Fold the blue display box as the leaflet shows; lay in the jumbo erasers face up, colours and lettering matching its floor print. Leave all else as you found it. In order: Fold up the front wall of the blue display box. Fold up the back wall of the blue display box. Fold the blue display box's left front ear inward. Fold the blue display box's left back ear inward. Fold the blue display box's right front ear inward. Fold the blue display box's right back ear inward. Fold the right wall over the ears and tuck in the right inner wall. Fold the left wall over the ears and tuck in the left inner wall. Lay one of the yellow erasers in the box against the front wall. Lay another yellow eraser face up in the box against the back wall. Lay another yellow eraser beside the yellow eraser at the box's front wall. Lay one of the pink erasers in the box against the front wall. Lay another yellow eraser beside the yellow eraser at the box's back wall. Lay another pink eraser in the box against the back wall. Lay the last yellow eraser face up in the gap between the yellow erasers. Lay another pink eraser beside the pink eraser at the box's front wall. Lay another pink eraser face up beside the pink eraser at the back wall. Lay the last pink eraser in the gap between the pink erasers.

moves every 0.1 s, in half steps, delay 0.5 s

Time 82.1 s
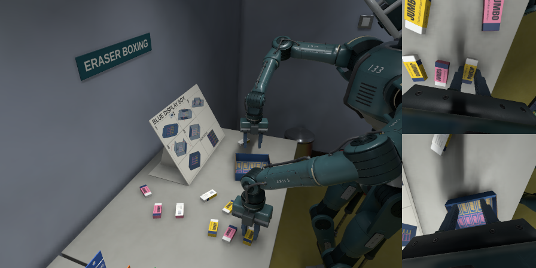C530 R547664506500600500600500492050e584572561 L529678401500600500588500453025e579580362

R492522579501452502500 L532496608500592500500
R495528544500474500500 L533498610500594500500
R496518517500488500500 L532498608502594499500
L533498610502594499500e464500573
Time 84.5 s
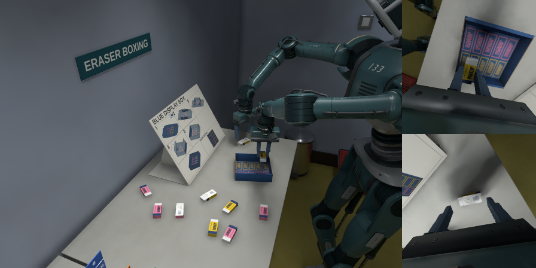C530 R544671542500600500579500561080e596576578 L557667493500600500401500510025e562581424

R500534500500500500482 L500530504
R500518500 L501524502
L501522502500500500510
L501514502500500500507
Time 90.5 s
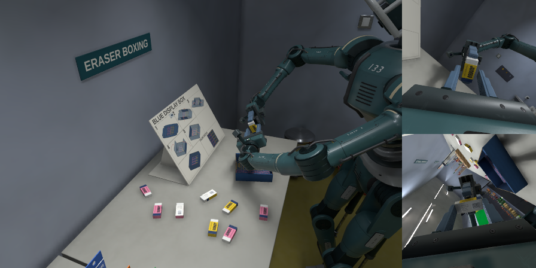C530 R550646515477508403549587495059e612589590 L550644515524493597584452476040e570612405

hold
hold
R500500500500500500497
R500500500500500500506 L500500500500500500496
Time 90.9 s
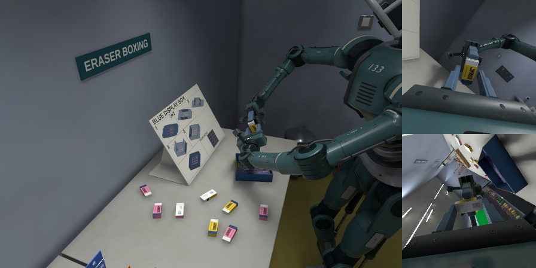C530 R550646515477508403549587495059e612589590 L550644516524493597584452476032e570612405

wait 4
R500500500500500500511
hold
hold
hold
R505498511 L492500488499498498500
R512498530498498501500 L484502468498496497500
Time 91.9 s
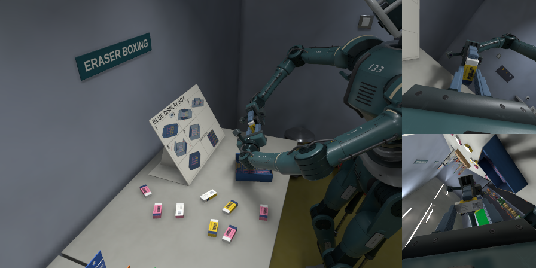C530 R550646515477508403549587495060e612589590 L550644516524493597584452476025e570612405

R491496544502508496500e523500514 L451498472492482481500
R445496548506530484500 L402492504482460457500
R407498541507550474500 L377492527474446441500e487472509
R389502531507560467500 L376500530473440432500e483466521
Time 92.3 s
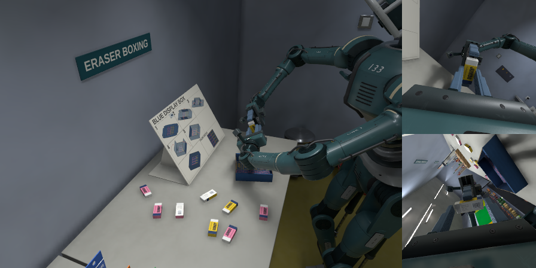C530 R550646515477508403549587496071e613589590 L550644515523493597584451476025e570612404

R395508525507562460500 L390510521473440429500
R408514524506562453500 L409518511474440426500
R430520524503560450500 L429526501475440425500
R453526523504558447500 L451532494475440425500
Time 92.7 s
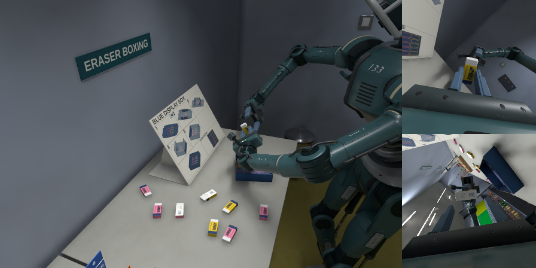C530 R543645524464513408554583490071e616588593 L535643513503499600574432498025e569608402

R477532520503554443500 L473536484474442426500
R501536516504550440500e482486490 L494538476474442426500
R526538511506546439500e482482490 L517538467471442430500
R551538505509542437500 L540536462467442431500
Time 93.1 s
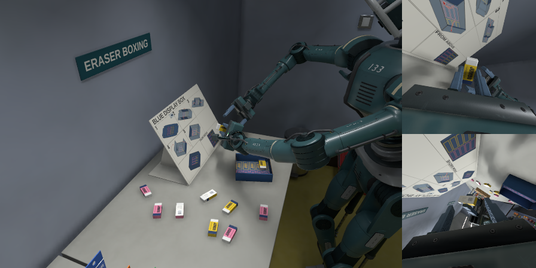C530 R522647529434533433567565466071e614585592 L513646517467527590521409535025e565601408

R572530504512540435500 L559530455463440431500
R593522499515534431500 L579522449458442435500
R607510500517528431500 L594514443454444440500e501474542
R613498498520522435500 L604510440449446443500e505480544
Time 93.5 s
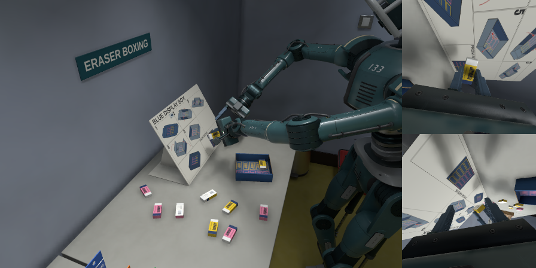C530 R518653533431560459570541442071e611582590 L508653514458560568461420546025e563593413

R600490500520516446500 L583516451458460458500e507498536
R575488501515510461500 L541534476478482481500e508520523
R544490502509504477500 L509538492494496494500e506522513
R517496501505502490500 L500522500
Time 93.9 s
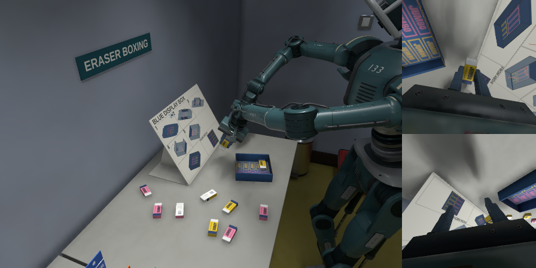C530 R533659534460590482563513424071e606577587 L520659504475592531412465533025e562589420

R503500501
hold
hold
hold
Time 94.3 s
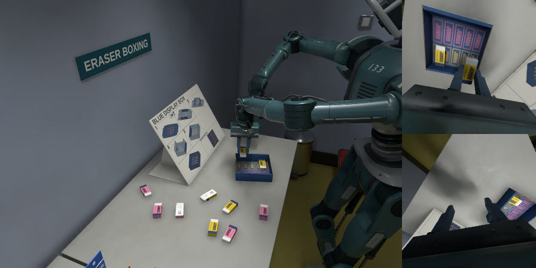C530 R555657534498600499555501416071e603570584 L537665495500600500401500510025e564589428

hold
L498520501
L498540504
L499542506
L500532504
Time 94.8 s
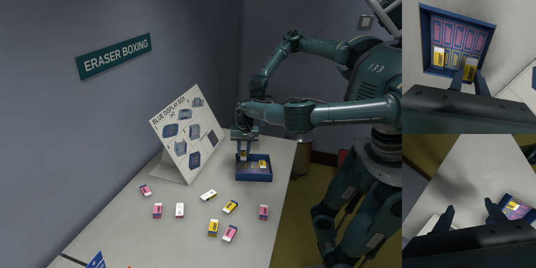C530 R556657534500600501554501416071e602570584 L537666495500600500401500510025e564589428

L501526502
L500524500500500500510
L500514500500500500507
L501504502
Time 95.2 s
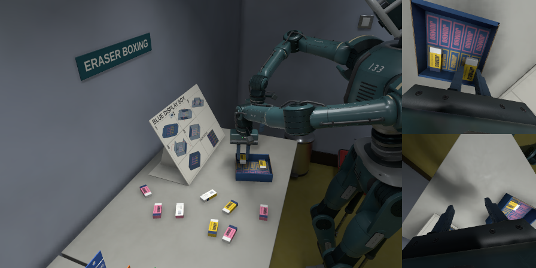C530 R556657534500600501554501416071e602570584 L536673496500600501401500510025e565593430

hold
hold
hold
L500470500
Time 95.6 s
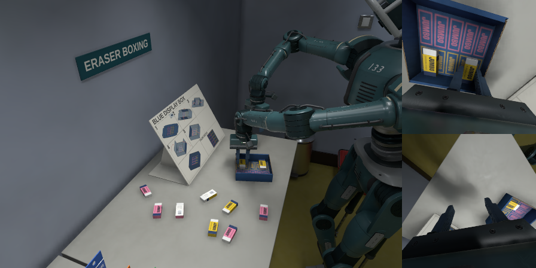C530 R556657534500600501554501416071e602570584 L537678496500600501401500510032e567596432

L500442496500502500512
L491436472500508500500e479454464
L482450443500514500500
L470474410500522500500
L465496387499528498500
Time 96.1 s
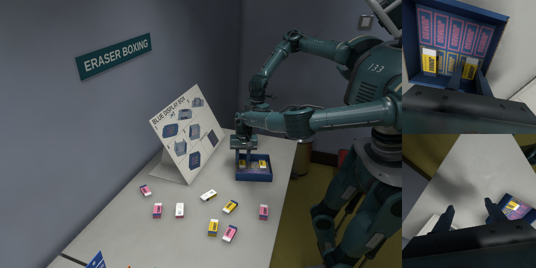C530 R556657534500600501554501416071e602570584 L537677496500600500401500510032e567596432

L463506376499532498500e498492401
L464506378500532500500e502490408
L462506379500532500500e511492410
L461508377499532498500e514498419
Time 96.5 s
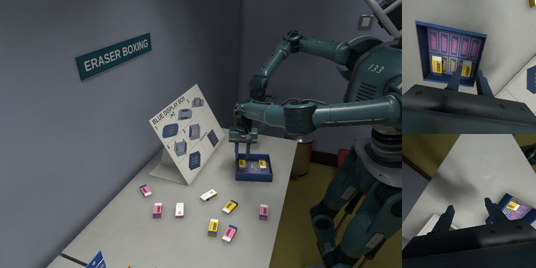C530 R556657535500600501554501416071e602571584 L534665488500600501402500518032e563588423

L462508379499532498500e517500427
L466508389500530500500e518500436
L477516420500520500500e513504461
L486526452500512500500
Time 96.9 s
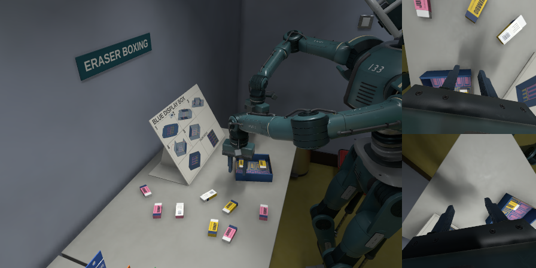C530 R556657534500600501554501416071e602570584 L526666461500600500409500541044e562586402

L494520480
hold
hold
hold
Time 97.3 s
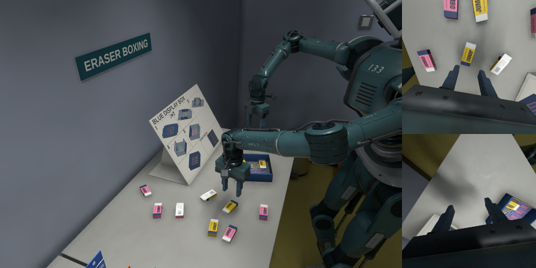C530 R556657534500600501554501416071e602571584 L518668435500600501420500561044e566586384

hold
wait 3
L498500501
hold
hold
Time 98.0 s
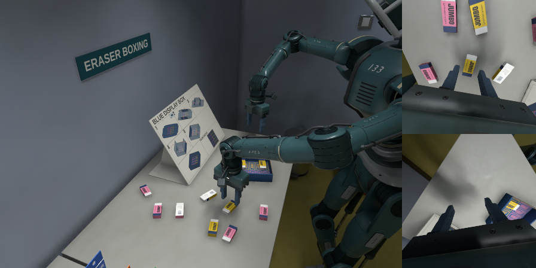C530 R556657534500600501554501416071e602571584 L517671432500600501422500562044e567587383

hold
L500518500500500500496
L500534500500502500500
L501538502
L498530501
L500518500
hold
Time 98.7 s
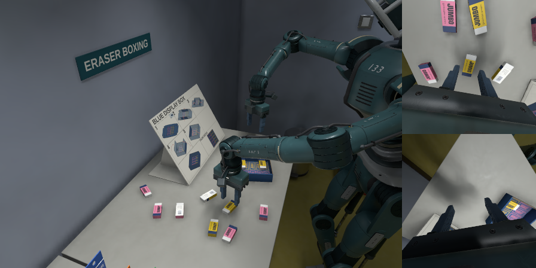C530 R556657534500600501554501416071e602571584 L517671433500600501422500562044e567588384

hold
L500500500500500500482
hold
hold
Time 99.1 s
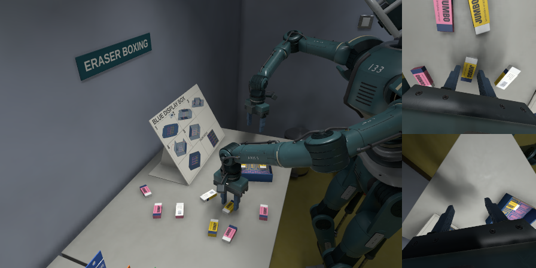C530 R556657534500600501554501416071e602571584 L517678433500600500422500563040e567592386

hold
hold
hold
L500468500500500500496
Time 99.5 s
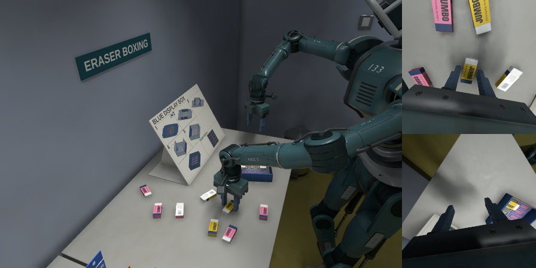C530 R556657534500600501554501416071e602571584 L517679433500600501422500563034e567592386

L502440506500498500500
L514434529500492500500
L532448560499484498500e489468517
L549468590499476498500e485476536
L558486608500470500500e483492551
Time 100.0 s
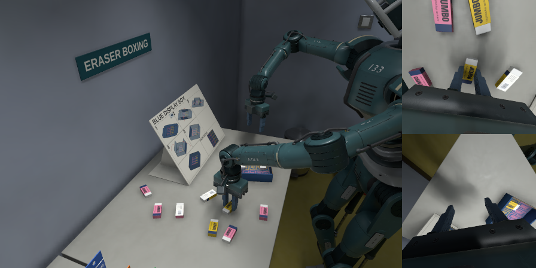C530 R556657534500600501554501416071e602571584 L517678433500600500422500563025e567591385

L562496615500468500500e483500566
L562496617500468500500
L562494617500468500500
L563494616500468500500
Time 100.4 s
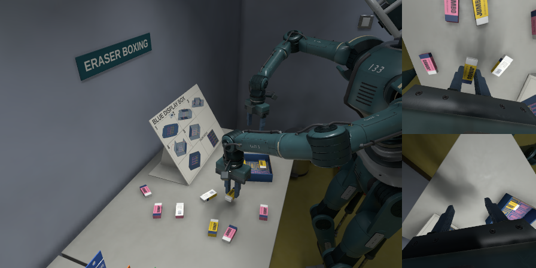C530 R556657534500600501554501416071e602571584 L521665442500600500417500556025e565584388

L561494613501470502500e497502588
L556498604503470501500e502502584
L539510575502478499500
L524524544500488500500
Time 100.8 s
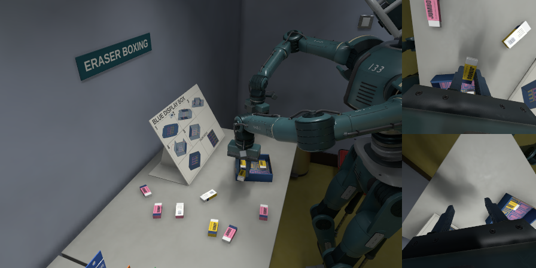C530 R556657534500600501554501416071e602570584 L533664463500600500408500538025e562584399

L510520520
hold
hold
hold
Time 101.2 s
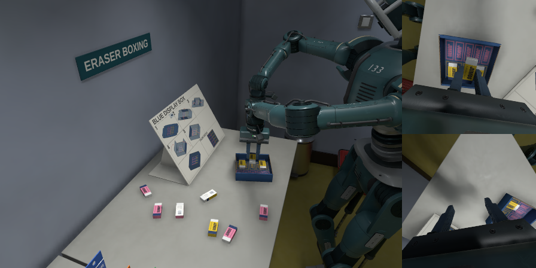C530 R556657535500600501554501416071e602571584 L547663490500600500401500514025e562586421

hold
hold
L500520500
L503538501
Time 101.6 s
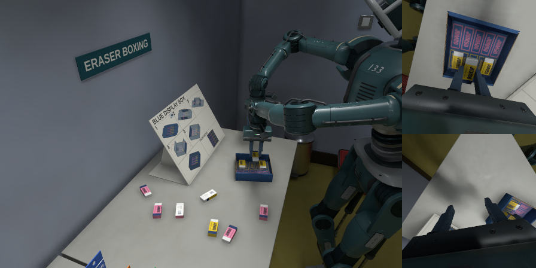C530 R556657534500600501554501416071e602571584 L549666494500600500401500511025e563588424

L504542502
L505532504
L513522501
L519510500
L522504498
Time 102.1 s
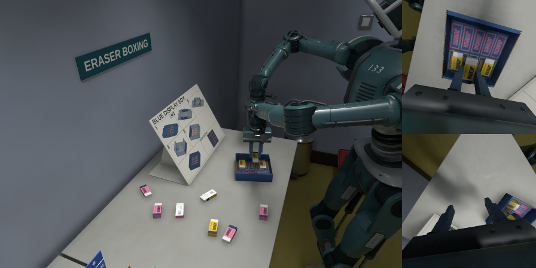C530 R556657534500600501554501416071e602571584 L550669494500600500401500511025e563589424

L522500498
L513500499
L504500500500498500510
L500500500500498500507
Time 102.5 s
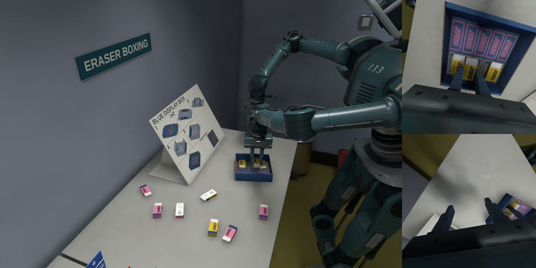C530 R556657534500600501554501416071e602571584 L552675494500600500401500511025e564593425

hold
hold
hold
hold
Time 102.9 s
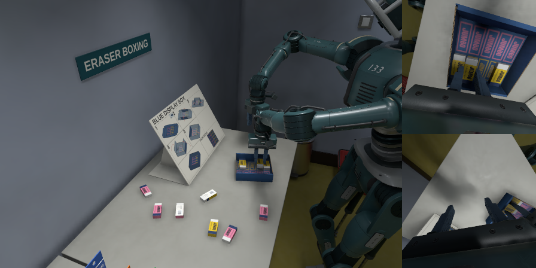C530 R556657534500600501554501416071e602571584 L555676494500600500401500510028e564594424

L500470500
L497442495500502500512e491460482
L483442463500506500500e487456458
L468462428499508498500e489468431
L454484399499512498500e493480409
L448498386500514500500e501490399
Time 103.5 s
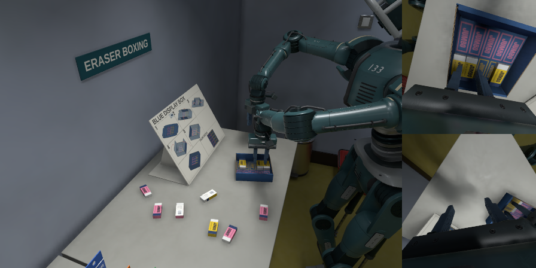C530 R556657534500600501554501416071e602571584 L555676494500600500401500510032e564594424

L447504382500514500500e508490402
L447506382499516498500e514488408
L447506382499516498500e518492417
L446504380500514500500
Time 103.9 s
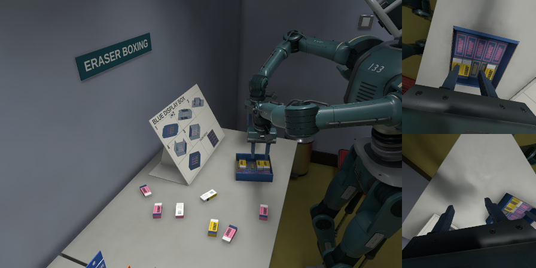C530 R556657535500600501554501416071e602571584 L550664484500600500401500515044e561585410

L446504380500514500500
L447506382500514500500
L445504383500516500500e526496445
L445504383500516500500e524496453
